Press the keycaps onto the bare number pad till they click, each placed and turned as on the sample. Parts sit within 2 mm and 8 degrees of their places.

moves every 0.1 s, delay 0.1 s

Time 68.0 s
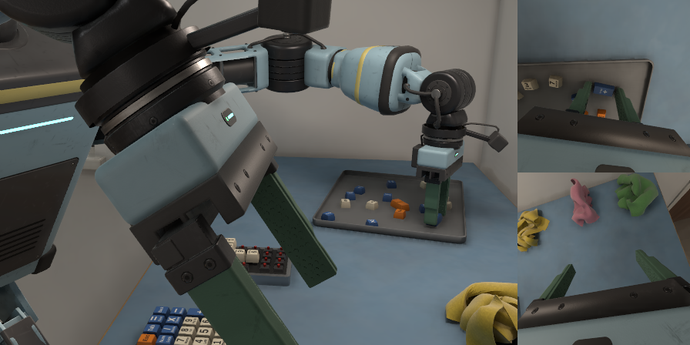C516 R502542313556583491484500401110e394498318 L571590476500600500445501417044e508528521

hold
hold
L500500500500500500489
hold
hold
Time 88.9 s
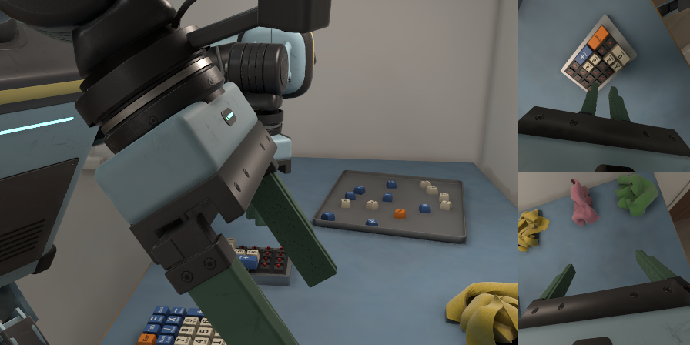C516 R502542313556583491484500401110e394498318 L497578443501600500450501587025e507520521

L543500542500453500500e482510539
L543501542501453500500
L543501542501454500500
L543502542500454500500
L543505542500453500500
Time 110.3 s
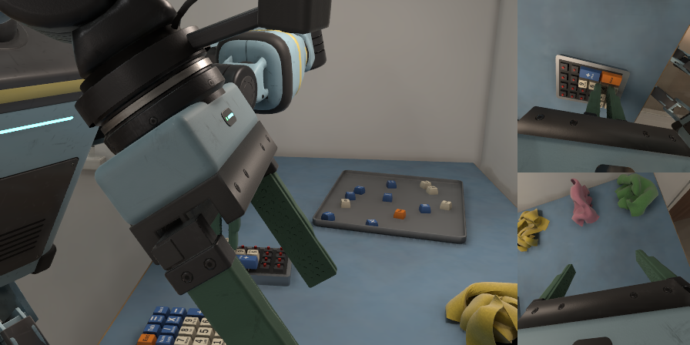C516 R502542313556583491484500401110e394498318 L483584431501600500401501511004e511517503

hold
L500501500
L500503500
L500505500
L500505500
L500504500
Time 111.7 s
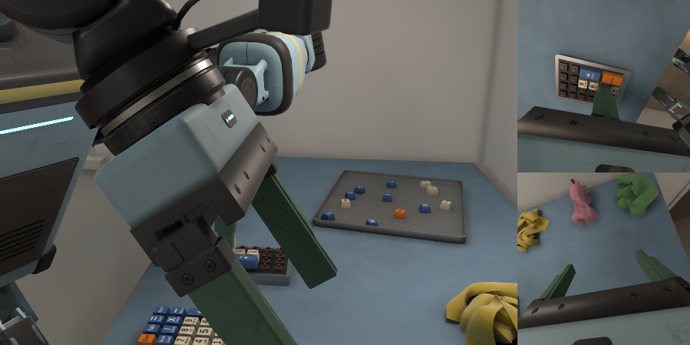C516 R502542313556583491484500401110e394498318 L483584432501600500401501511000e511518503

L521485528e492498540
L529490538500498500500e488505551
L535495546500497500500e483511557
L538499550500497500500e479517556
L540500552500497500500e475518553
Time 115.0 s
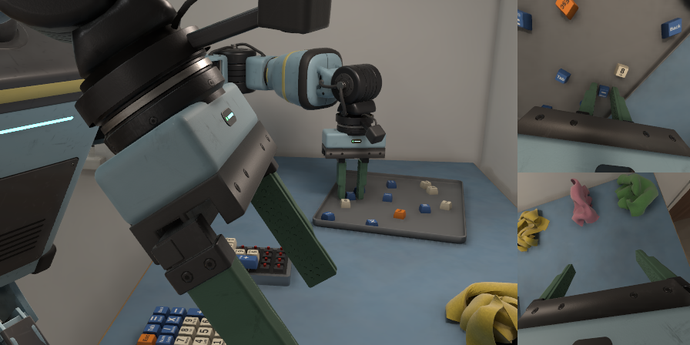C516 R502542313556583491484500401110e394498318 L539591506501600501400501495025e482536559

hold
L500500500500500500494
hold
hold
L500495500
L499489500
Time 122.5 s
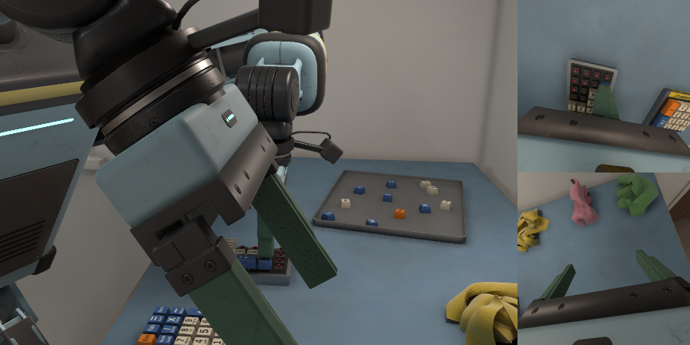C516 R502542313556583491484500401110e394498318 L497583426501600500486500401000e511517502

L521490539500517500500e492505543
L526495547500521500500e488509552
L529500553500523500500
L530504555500524500500
L530507555501524500500
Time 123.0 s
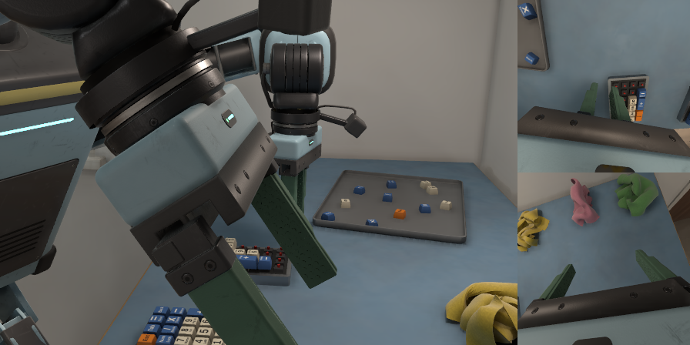C516 R502542313556583491484500401110e394498318 L509578448501600500456500410023e505520526

L529511552501523500500
L527514547500522500500e479513533
L521514538500517499500
L515511527501512499500
L508508515501507500500
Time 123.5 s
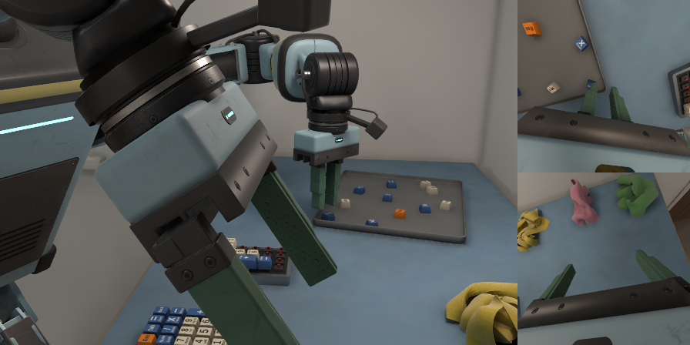C516 R502542313556583491484500401110e394498318 L523583473500600500426500433023e493529546

L504504506500503500500
L502502502
hold
hold
hold
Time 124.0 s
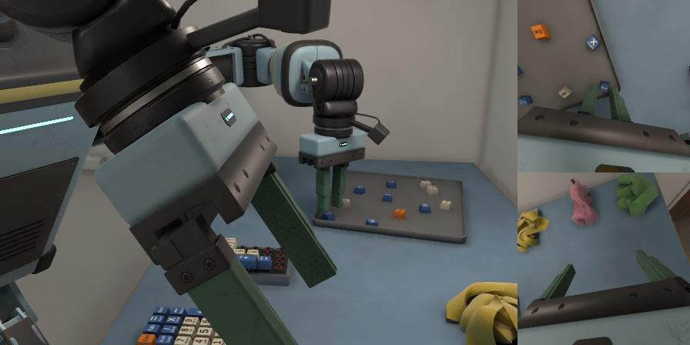C516 R502542313556583491484500401110e394498318 L526586479500600500420501440023e492530549

hold
L499501499
L499503499
L499505500
L500507500
L500508500
L500508500
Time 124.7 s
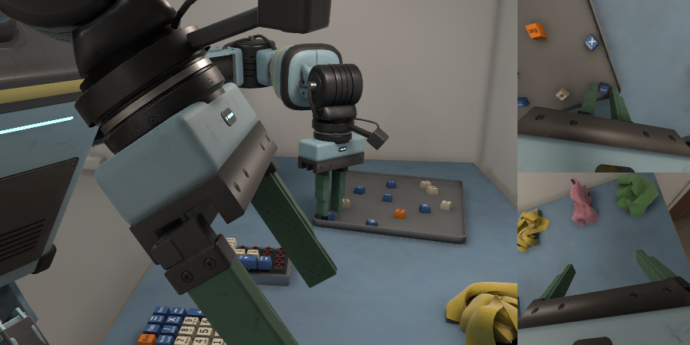C516 R502542313556583491484500401110e394498318 L526589478500600500420501440023e492531549

L500506500
L500504500
hold
hold
L500500500501499500491
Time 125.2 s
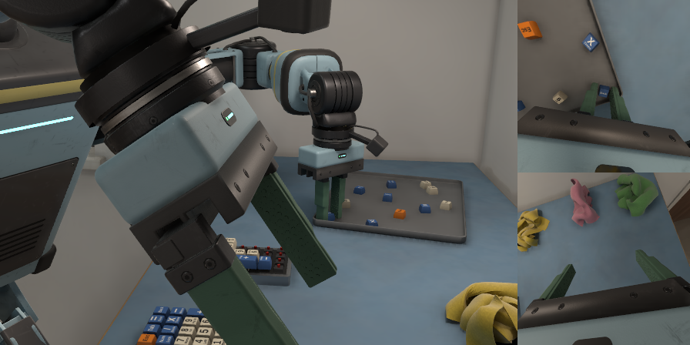C516 R502542313556583491484500401110e394498318 L525591478501600500420501440023e492531549

hold
L500500500500500500500
L500500500500500500494
L500500500500500500500
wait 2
L500495500
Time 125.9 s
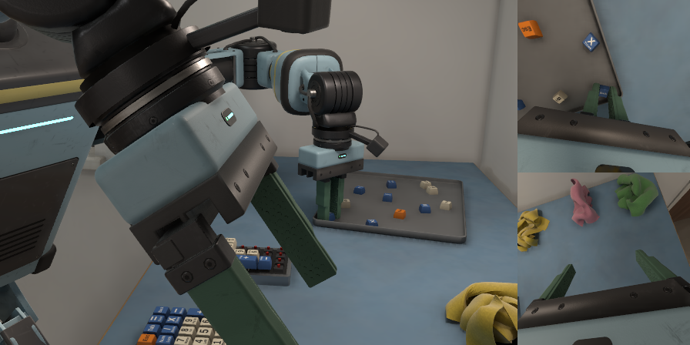C516 R502542313556583491484500401110e394498318 L525591478501600501421501439017e492531548

L499488499
L498478496500499500500
L496472492500497500500
L491475480500492500500
L486483468500486500500
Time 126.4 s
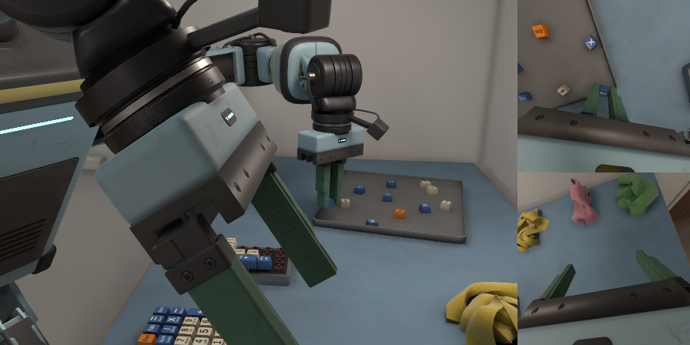C516 R502542313556583491484500401110e394498318 L525582477501600501422501437017e493529548

L481491455500481500500e520483469
L476497446500477500500e523481460
L474501441500475500500e524482451
L473504440499474501500e522487446
L474506442499475500500e518489445
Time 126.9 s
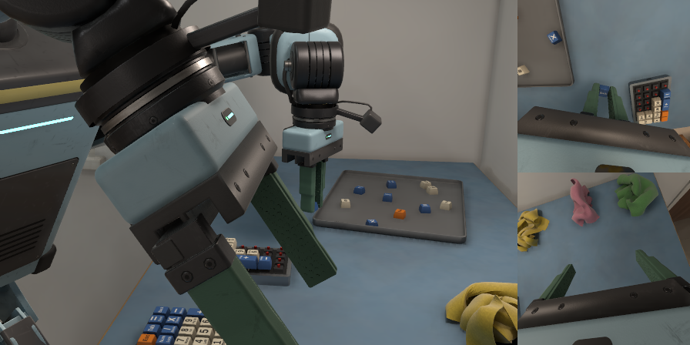C516 R502542313556583491484500401110e394498318 L514578452501600501449502414017e504521529

L476507447499477500500e513491446
L481507457499481500500e508494455
L486506469499486500500
L492505482499492500500
L497503492500496500500
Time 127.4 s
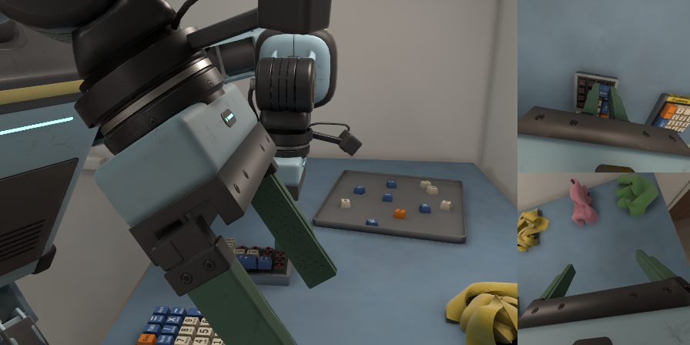C516 R502542313556583491484500401110e394498318 L502582426501600501485501401017e510517503

hold
hold
L500500500
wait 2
L500501500
L501502500
L501503500
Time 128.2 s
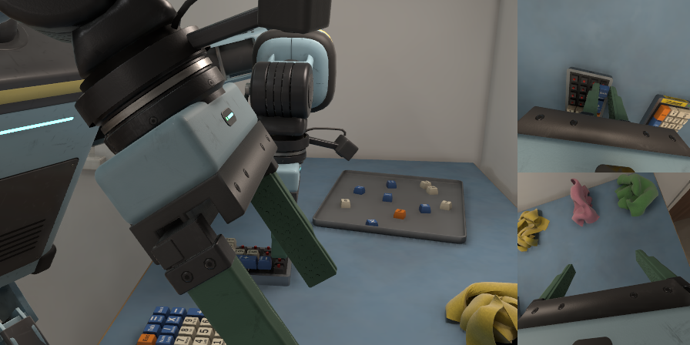C516 R502542313556583491484500401110e394498318 L502582424501600501488501401017e511517501

L500504500
L500506500
L500507500
L500506500
L500505500
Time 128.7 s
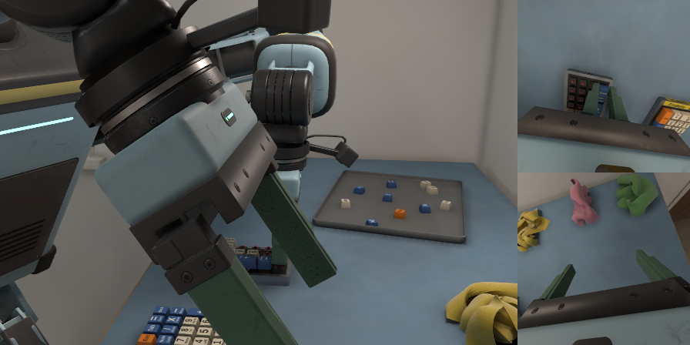C516 R502542313556583491484500401110e394498318 L502585424501600500488501401017e511518501

L500503500
L500502500
hold
hold
hold
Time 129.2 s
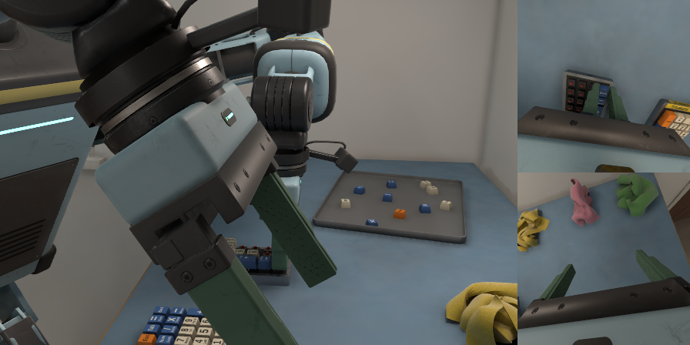C516 R502542313556583491484500401110e394498318 L502587424501600501488501401017e511519500

L500500500499500500515
L500500500499500500505
hold
hold
hold
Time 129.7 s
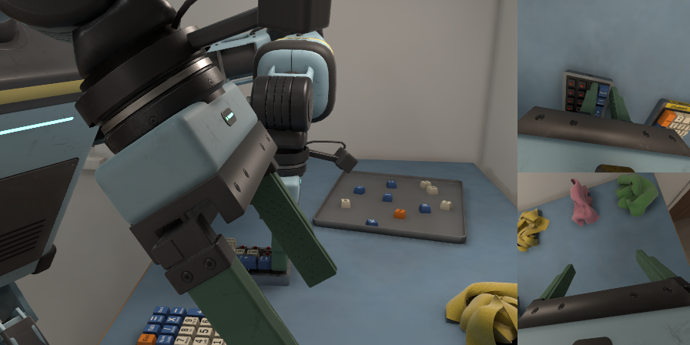C516 R502542313556583491484500401110e394498318 L502587424501600500488500401022e511519501

hold
L500498500
L500495500
L500493500
L500493500
L499495500
L499497500
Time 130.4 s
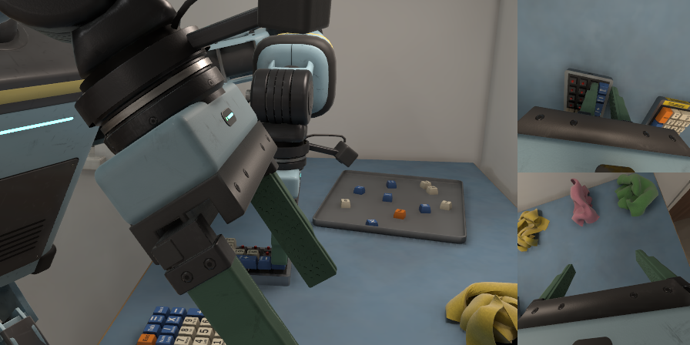C516 R502542313556583491484500401110e394498318 L502584424501600500488500401022e511518501

L499499500
hold
hold
L500500500500500500478
hold
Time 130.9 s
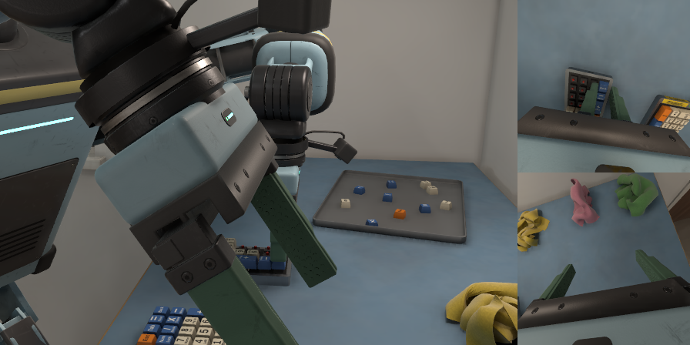C516 R502542313556583491484500401110e394498318 L501583424501600500488500401021e511518501

hold
hold
hold
L500501500
L500502500
L500504500
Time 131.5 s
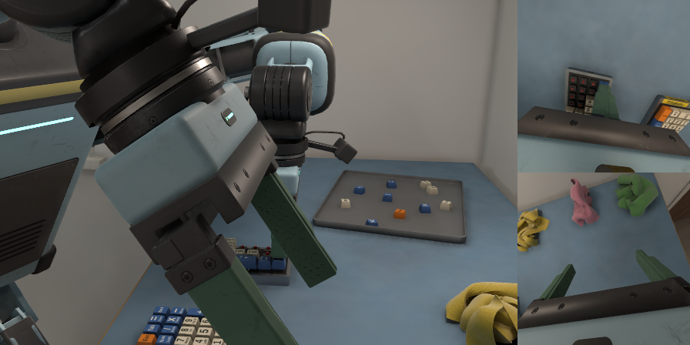C516 R502542313556583491484500401110e394498318 L501584424501600500488500401000e511518501

L500505500
L500505500
L500504500
hold
hold
L500501500
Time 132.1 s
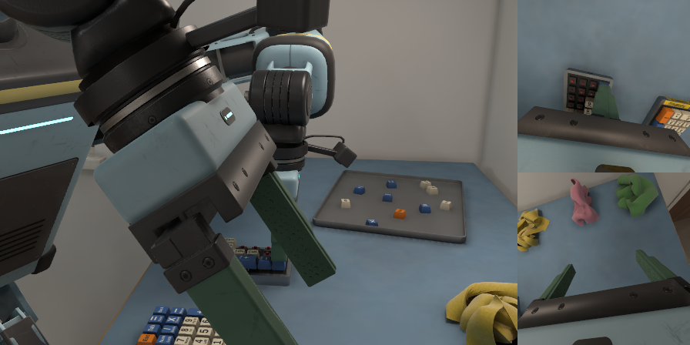C516 R502542313556583491484500401110e394498318 L501585424501600500488500401000e511519501

L501497501
L505489506
L511483511500500500525
L520484519e496495521
L528489526e495498527
L536494534500499500500e493502534
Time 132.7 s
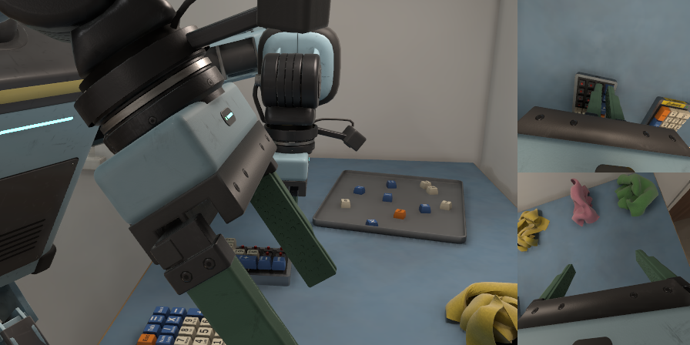C516 R502542313556583491484500401110e394498318 L506579429501600500488500401016e510517507

L541499539
L544499541500499500500
L544500541
L544500541501499500500
L544501541e492505520
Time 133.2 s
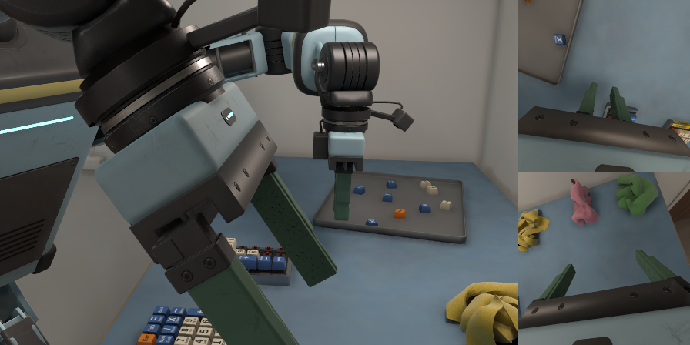C516 R502542313556583491484500401110e394498318 L528578450500600500490500401025e506521524

L544501541500499499500e493503516
L544502541500498499500
L544505541
L543509540500499500500
L540511537
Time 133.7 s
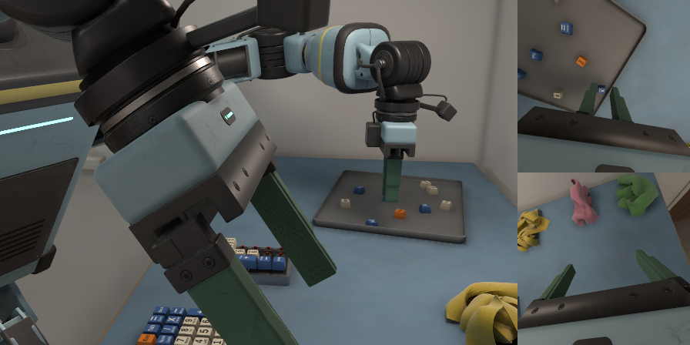C516 R502542313556583491484500401110e394498318 L551579472500600500492500400025e502524532

L536513533500499499500
L529512526
L521510518e503500494
L512507509
L505504503
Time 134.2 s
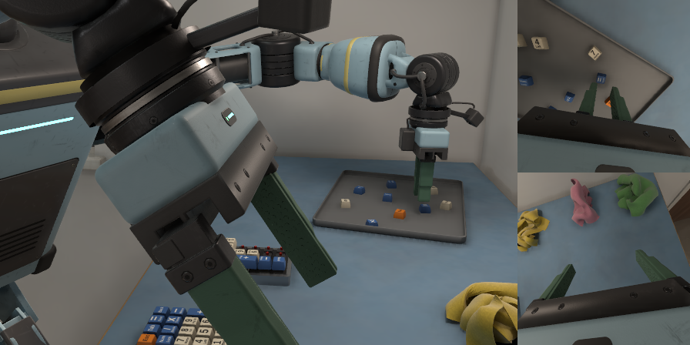C516 R502542313556583491484500401110e394498318 L569585489500600500493500400025e503527531

hold
hold
L500500500
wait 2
L500501500500499500500
L500503500
L500505500501499500500
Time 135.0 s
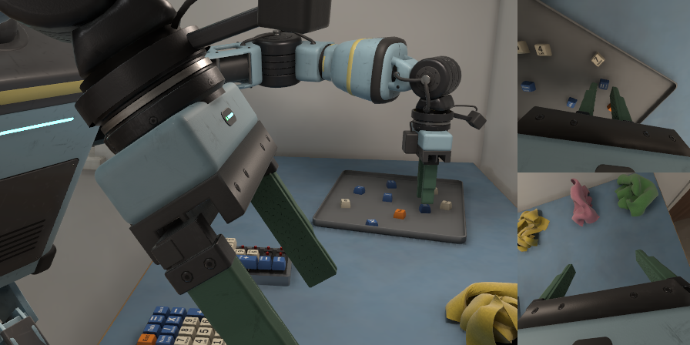C516 R502542313556583491484500401110e394498318 L570586489501600500494500400025e504527531

L500507500
L500509499
L500508500
L500506500
L500504500
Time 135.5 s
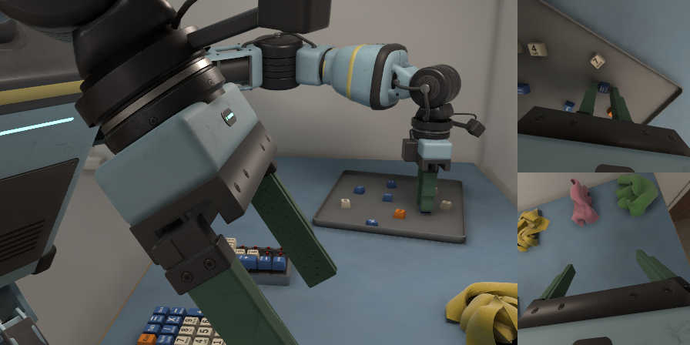C516 R502542313556583491484500401110e394498318 L570590489501600501494501400025e504528530

hold
hold
L500500500500499500489
hold
hold
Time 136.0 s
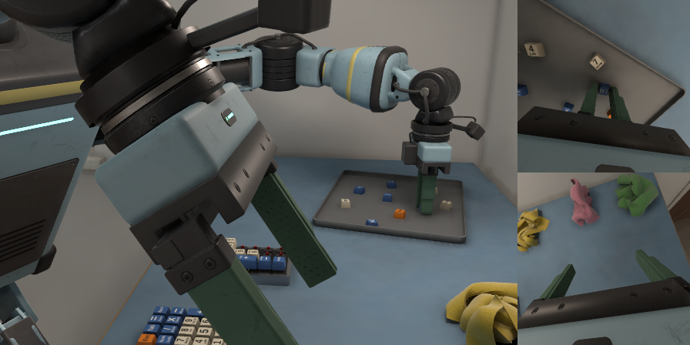C516 R502542313556583491484500401110e394498318 L570591489501600501495501400018e504529530

hold
L500500500500501500494
hold
hold
L500495500
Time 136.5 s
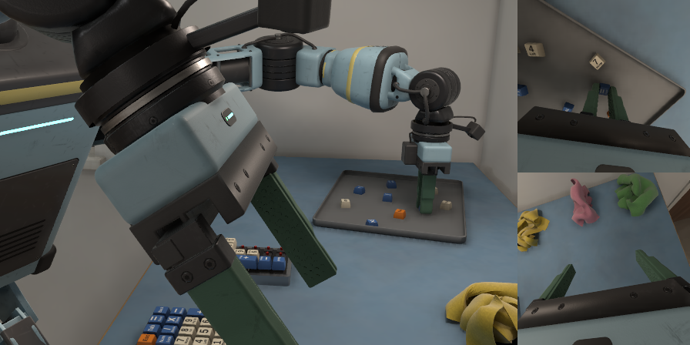C516 R502542313556583491484500401110e394498318 L570591489501600501494501400018e504529530

L500489500
L498481498500501500500
L495475496500503500500
L487475489500508501500
L479480482500514501500
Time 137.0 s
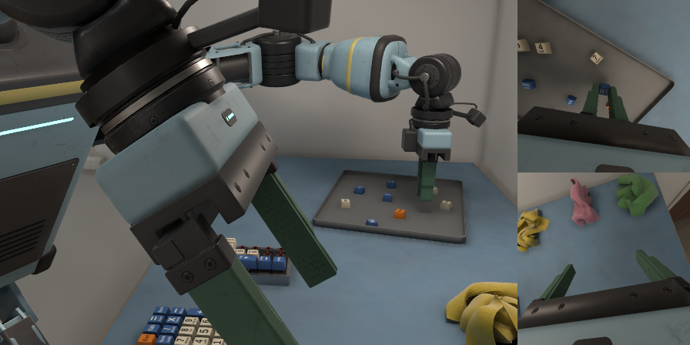C516 R502542313556583491484500401110e394498318 L569583489501600501492501400018e503526531

L469489473500521500500
L461496467500527500500
L456499463500530501500e498495502
L454500460500532501500
L454500459499532501500
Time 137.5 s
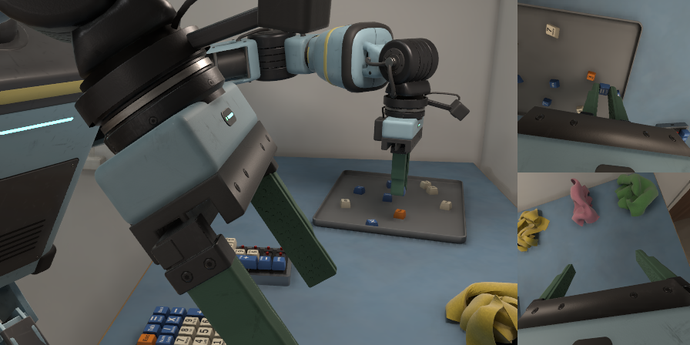C516 R502542313556583491484500401110e394498318 L552578474501600501453502412018e502524533

L453501459500532501500
L453500459500532501500
L453501459500532501500e508493480
L454503459499532501500e509492475
L454504460500532500500e510494470
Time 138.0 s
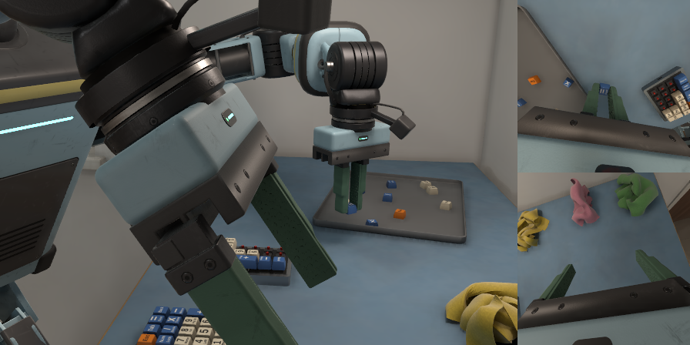C516 R502542313556583491484500401110e394498318 L527578451501600501411501454018e505522526

L457506463500529500500e509494468
L461508466500526501500
L470507473500521501500
L478506481499515501500
L488504490499508500500
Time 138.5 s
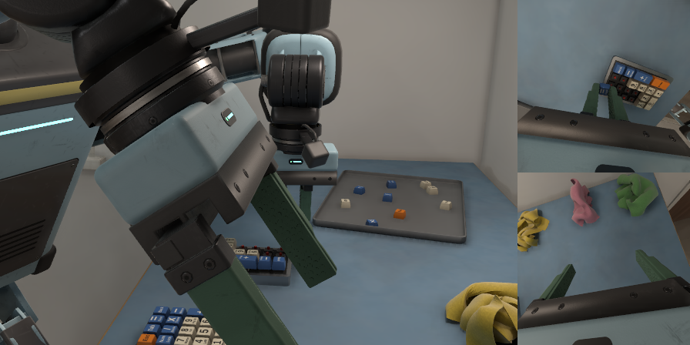C516 R502542313556583491484500401110e394498318 L505581432501600501400501504018e510519509

L495502496500504500500
hold
hold
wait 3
L500501500
L500502500
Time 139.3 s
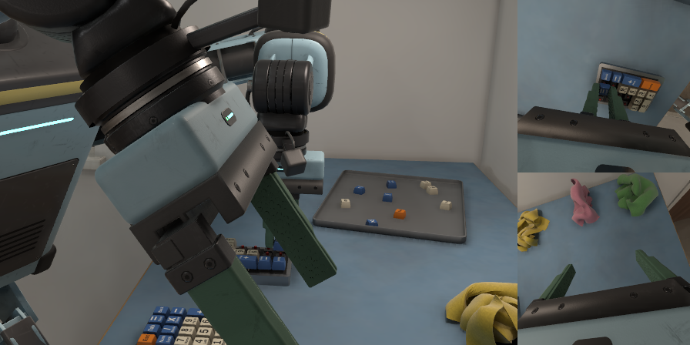C516 R502542313556583491484500401110e394498318 L502582430500600501401500512018e511520506

L500503500499499500500
L500504500
L500506500
L500507500
L500507500
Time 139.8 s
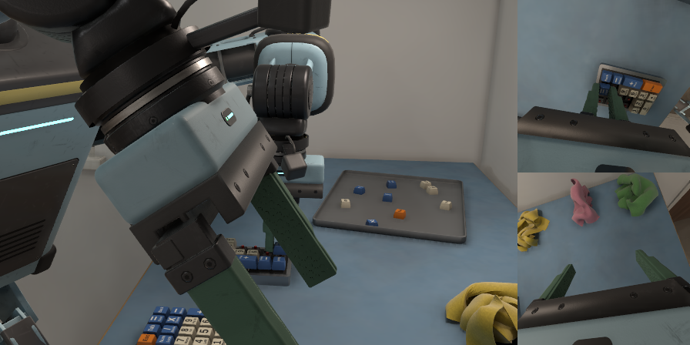C516 R502542313556583491484500401110e394498318 L502584430500600500401500511018e511521507

L500505500
L500503500
L500502500
hold
hold
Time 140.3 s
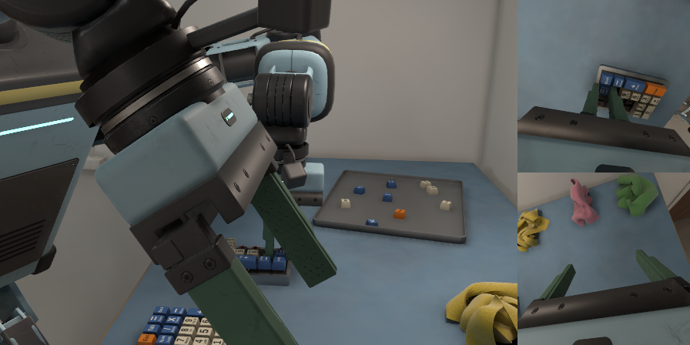C516 R502542313556583491484500401110e394498318 L502587430500600500401500511018e511522507

hold
L500500500500500500515
L500500500500500500505
hold
hold
L500498500
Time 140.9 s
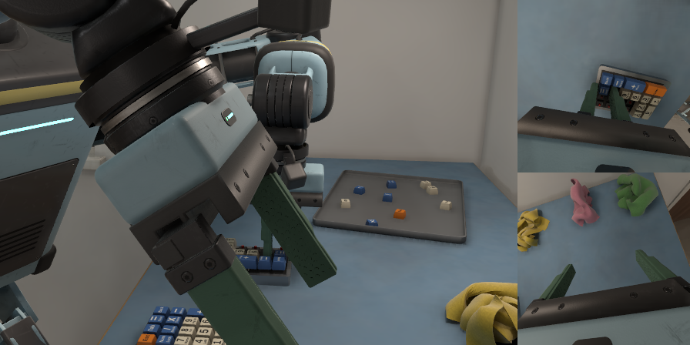C516 R502542313556583491484500401110e394498318 L502587430500600500401500511023e511522507

L500495500
L500493500
L500493499
L500494499
hold
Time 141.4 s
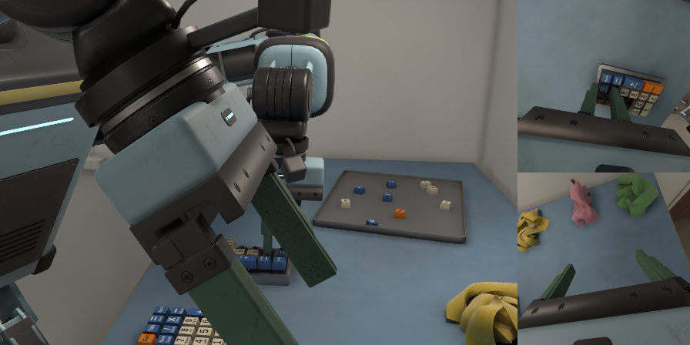C516 R502542313556583491484500401110e394498318 L502584429501600500401501511023e511521507

L500500499
hold
hold
hold
L499500500500500500477
hold
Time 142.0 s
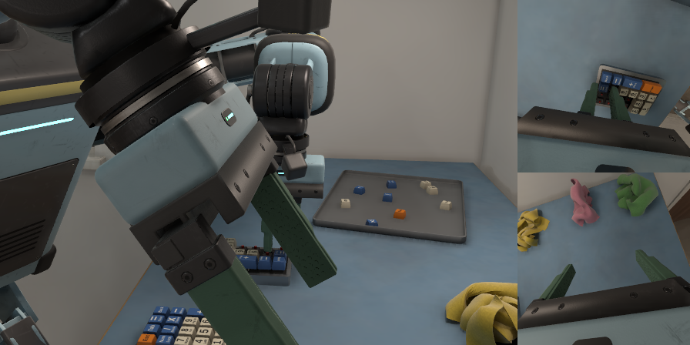C516 R502542313556583491484500401110e394498318 L502584429500600500401500511023e511521506

L500500500
hold
hold
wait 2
L500501500
L500503500
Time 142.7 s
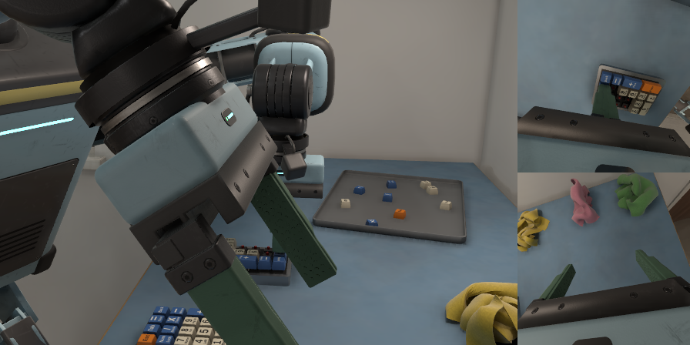C516 R502542313556583491484500401110e394498318 L502584429500600500401500511000e511521506

L500505500
L500505500
L500504500
hold
L500504500
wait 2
L500500500
L501496502
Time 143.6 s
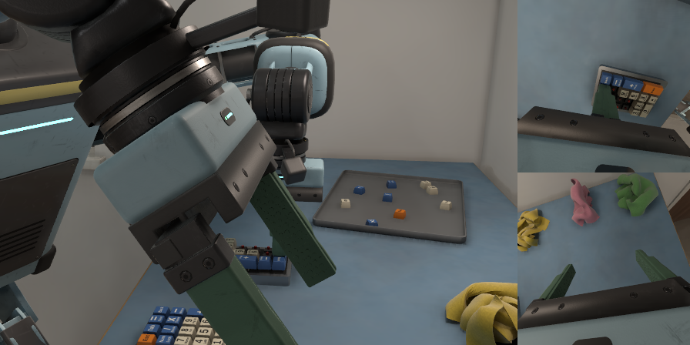C516 R502542313556583491484500401110e394498318 L502585429501600500401501511000e511521506

L507488507500496500500e497492508
L513482514500491500525
L522484524500485500500
L531490533500480500500
L538495540500476500500
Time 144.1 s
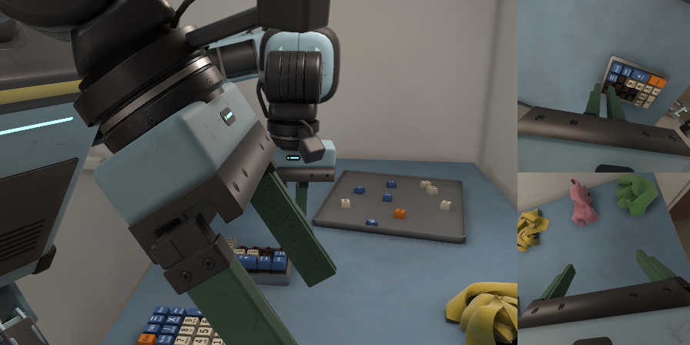C516 R502542313556583491484500401110e394498318 L507579435501600500400501498019e509519513

L542499545500473500500e487506539
L544500546500472500500e486506536
L544500547500472500500e487508530
L543500547501472500500e488507525
L544501547501471500500
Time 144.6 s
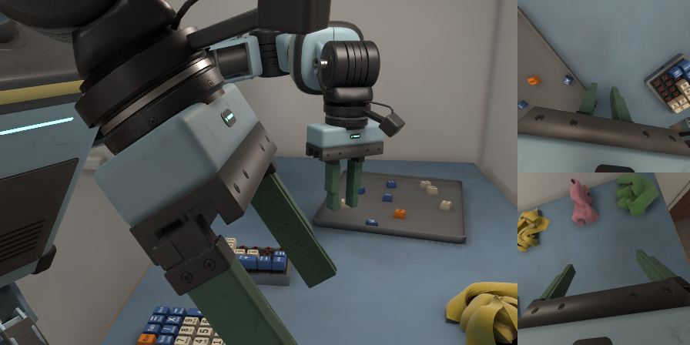C516 R502542313556583491484500401110e394498318 L529578459500600500413500451025e502523532

L544501546500471500500
L544500546500472499500
L544500546501472499500
L544502547501471500500e499500501
L544504546500472500500e503500496
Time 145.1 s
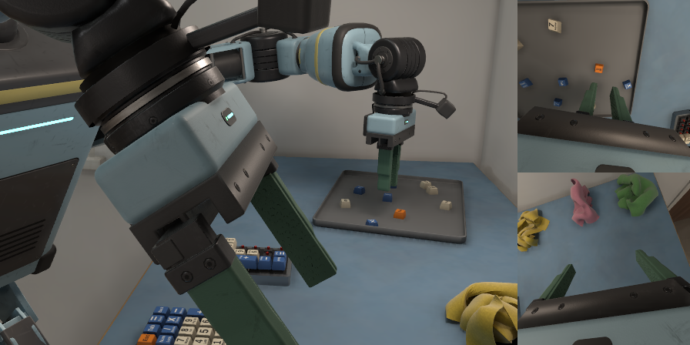C516 R502542313556583491484500401110e394498318 L551578482500600500446500416025e498527540

L545506545500472499500e506500491
L542511543501473499500
L539513540501475499500
L532513532501481499500
L523511522501487499500
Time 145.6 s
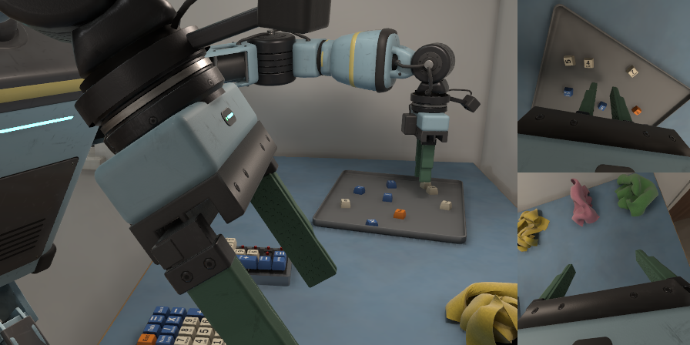C516 R502542313556583491484500401110e394498318 L575582509500600500500500400025e502527534

L514508512501492499500
L507505504
hold
L501500499500500500500
hold
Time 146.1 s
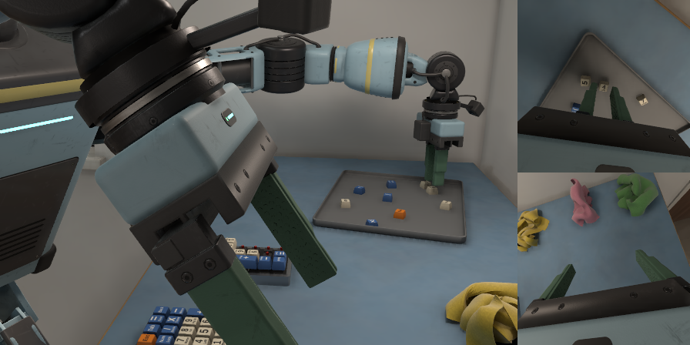C516 R502542313556583491484500401110e394498318 L582586516500600501514501401025e505529528

hold
hold
hold
L500501500
L500503500
L499506500
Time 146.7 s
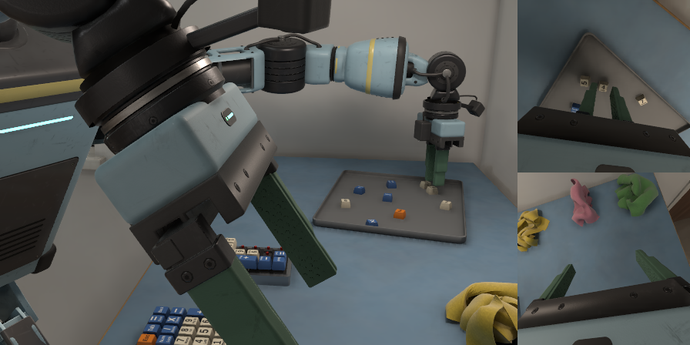C516 R502542313556583491484500401110e394498318 L582586516500600501514501401025e505529528

L499507500
L500508500
L500508499
L500506499
L500504500
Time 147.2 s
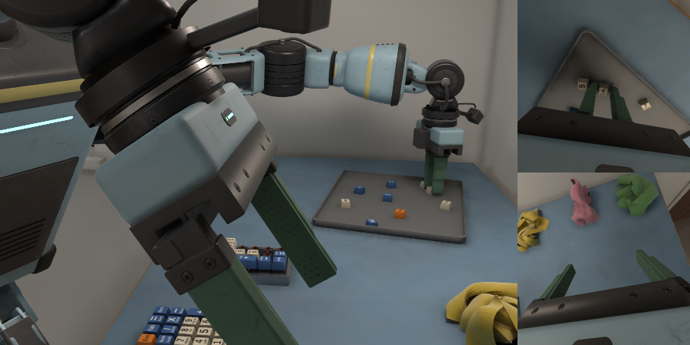C516 R502542313556583491484500401110e394498318 L582590516500600501514501401025e505531528

hold
hold
L500500500500500500489
hold
hold
L500500500500500500494
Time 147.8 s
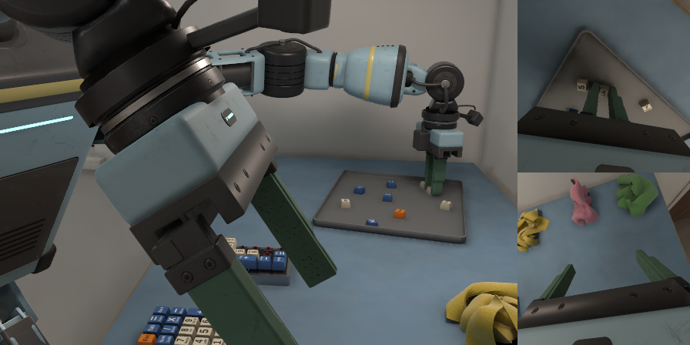C516 R502542313556583491484500401110e394498318 L582591516500600501514501401017e505531528

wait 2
L500495500
L500489500
L498481498
L494474495500501500500
L486475489
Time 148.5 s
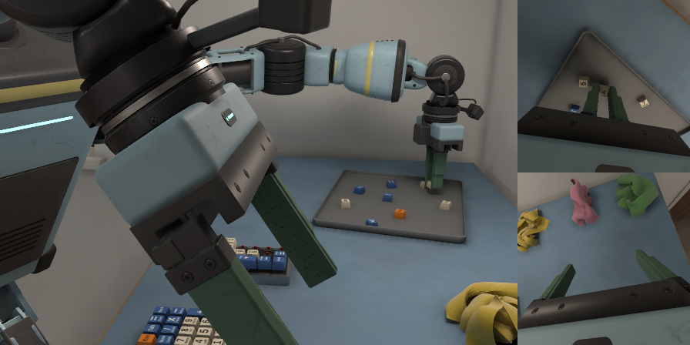C516 R502542313556583491484500401110e394498318 L582586515500600501514501401017e505530528

L477481483500502500500
L468489474500503500500e484493525
L461496468500503501500
L455500464500503501500
L452501462499504501500
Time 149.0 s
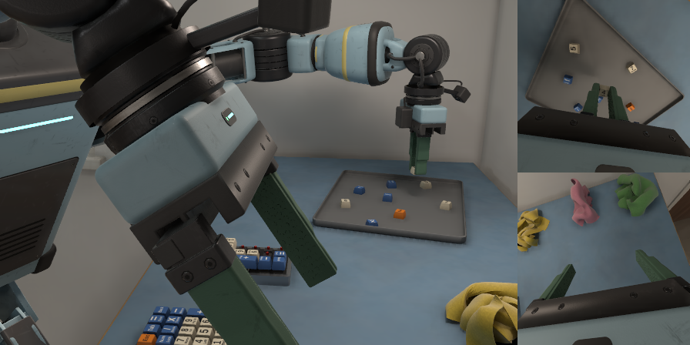C516 R502542313556583491484500401110e394498318 L568577504501600502510501400017e498526539

L450500461499504501500
L450500461499504501500
L451500460500504501500
L451500460500504501500e502495496
L451501460500504501500e505493492
